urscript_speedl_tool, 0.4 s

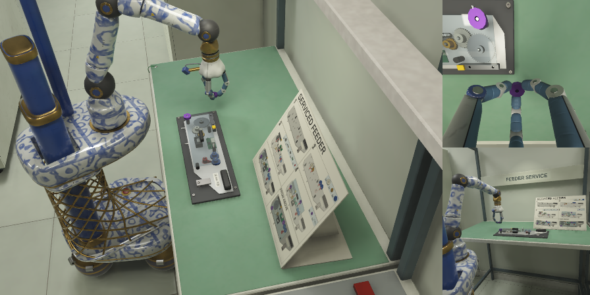R -92 1012 1409, 0 100 0, 33 -1 94, 20, tips 0 -17 146, 17 9 146, -15 9 145. Base. Camera 1093, -4 67 74, 100 7 0

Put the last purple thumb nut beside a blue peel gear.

speedl(in_tool([-0.082, -0.259, -0.016, -0.02, 0.02, -0.68]), a=5)
rq_move(246)
set_thumb([0.000, 0.000, 0.000])
set_index([0.000, 0.000, 0.000])
set_middle([0.000, 0.000, 0.000])
set_base([0.000, 0.000, 0.000])
